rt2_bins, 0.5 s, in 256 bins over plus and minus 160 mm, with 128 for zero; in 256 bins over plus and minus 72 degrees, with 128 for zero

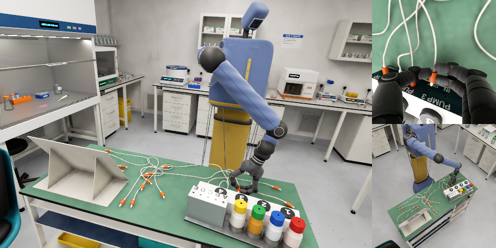R 711 111 43, 8 -30 -95, 0 95 -30, 5, tips 0 -16 159, 15 10 160, -15 13 160. Base. Camera 1572 50 718, -89 -25 -38, -29 95 6

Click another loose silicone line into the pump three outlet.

0 133 128 125 128 128 128 255 128 128 128 128 128 128 128 128 128 128 128 128
